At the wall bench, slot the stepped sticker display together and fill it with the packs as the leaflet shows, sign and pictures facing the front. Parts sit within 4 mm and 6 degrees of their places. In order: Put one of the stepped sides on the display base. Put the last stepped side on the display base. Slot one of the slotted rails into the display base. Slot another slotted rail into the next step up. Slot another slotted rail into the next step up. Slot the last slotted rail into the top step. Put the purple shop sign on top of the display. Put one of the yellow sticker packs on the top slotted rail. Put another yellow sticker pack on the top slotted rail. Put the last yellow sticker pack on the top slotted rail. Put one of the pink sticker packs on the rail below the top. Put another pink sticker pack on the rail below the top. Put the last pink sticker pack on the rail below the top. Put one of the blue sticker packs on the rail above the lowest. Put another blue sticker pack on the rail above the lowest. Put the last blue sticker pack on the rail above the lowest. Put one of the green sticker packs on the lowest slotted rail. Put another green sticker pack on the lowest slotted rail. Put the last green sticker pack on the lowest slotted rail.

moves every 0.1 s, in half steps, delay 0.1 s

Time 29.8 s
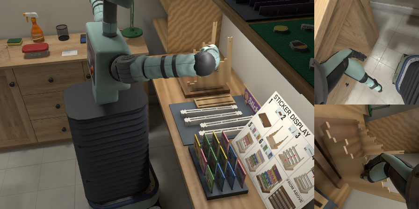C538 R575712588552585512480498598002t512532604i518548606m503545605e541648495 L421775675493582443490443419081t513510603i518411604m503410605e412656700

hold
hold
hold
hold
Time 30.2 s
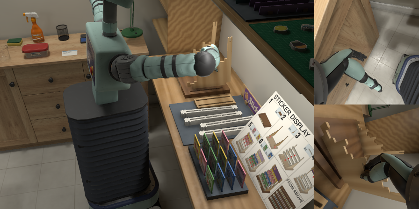C538 R575712589552585512480498598002t512532604i518548606m503546605e541648495 L421776676493582443490443419081t513510603i518411604m503410605e412656700

hold
R499496499500498500500
R499498499499496501500
R497498497498492504500
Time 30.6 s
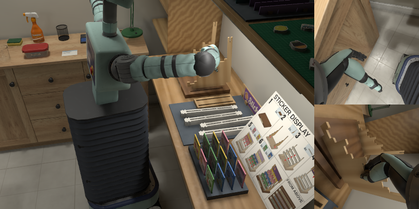C538 R575712588552585513480498598002t512532604i518548606m503546605e541648495 L421775675493582443490443419081t513510603i518411604m503410605e412656700

R497498497497490506500
R499498496496492504500
R499500496497492503500
R500500497497490503500e504508502
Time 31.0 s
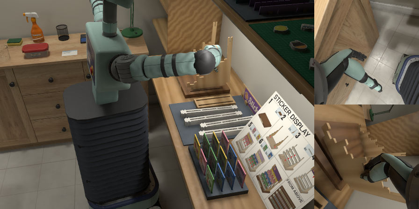C538 R575712588548587514474499597002t512532604i518548606m503546605e541647496 L421776676493582443490443419081t513510603i518411604m503410605e412656700

R500498497496490504500
R497498497496492504500
R497500497498494504500
R497504497
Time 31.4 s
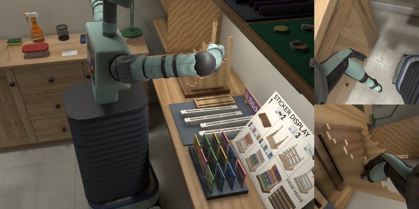C538 R575713588545588514467501594002t512532604i518548606m503545605e542649496 L421776676493582443490443419081t513510603i518411604m503410605e412656700

R497510497500498500500
R497510497
R497508497500500503500
R500508497500500506500
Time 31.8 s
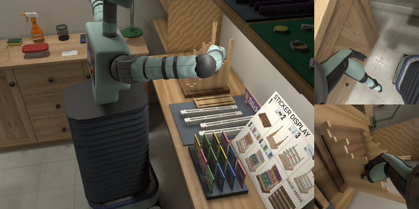C538 R574716588543589515465501594002t512532604i518548606m503546605e542651496 L421775676493582443490443419081t513510603i518411604m503410605e412656700

R503510500500500506500
R501512499
R502516496t499502500m500500501
R500512497t500503500
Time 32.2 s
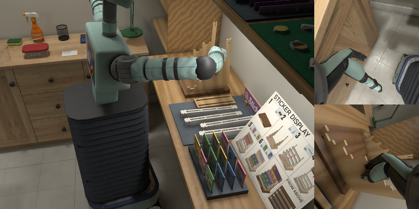C538 R575718588540590515465500594002t511532604i518548606m503546605e543653496 L421776675493582443490443419081t513510603i518411604m503410605e412656700

Rm501499501
Rt502505500m501498500
Rt502506499m501497499
Rt503507498m500497498
hold
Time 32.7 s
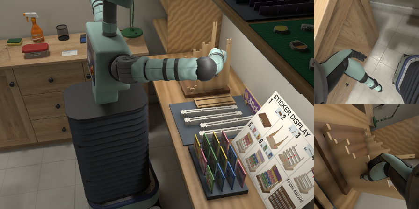C538 R575720588540590514465500594003t512532605i518548606m504546606e543654497 L421776676493582443490443419081t513510603i518411604m503410605e412656700

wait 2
R499488499
R499476499
R497470497
R497474497
